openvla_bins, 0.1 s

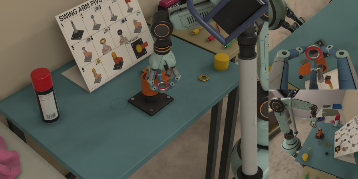R 104 -21 1517, 5 77 63, -94 -17 28, 46, tips 0 -31 146, 28 16 146, -26 15 146. Base. Camera 1104, -5 -78 -63

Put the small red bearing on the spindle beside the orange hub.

122 110 127 128 128 128 56 128 128 128 128 128 128 128 128 128 128 128 128
